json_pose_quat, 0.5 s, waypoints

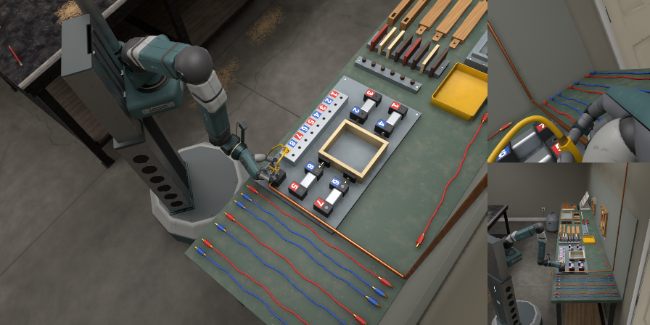R 399 -400 910, 90 -24 -37, -24 -97 5, 2, tips 17 34 106, 18 58 107, 6 46 62. Base. Camera 338 -1013 2100, -4 50 -87, 96 -22 -16
{"arm": {"position": [0.399, -0.400, 0.910], "rotation": [0.091, 0.823, -0.086, 0.554], "gripper": 0.002, "thumb": [0.017, 0.034, 0.106], "index": [0.018, 0.058, 0.107], "middle": [0.006, 0.046, 0.062]}, "base": [0.000, 0.000, 0.000]}

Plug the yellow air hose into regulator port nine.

{"arm": {"position": [0.399, -0.400, 0.903], "rotation": [0.090, 0.824, -0.085, 0.553], "gripper": 0.000, "thumb": [0.020, 0.045, 0.101], "index": [0.021, 0.047, 0.101], "middle": [0.006, 0.045, 0.061]}, "base": [-0.001, 0.000, 0.000]}
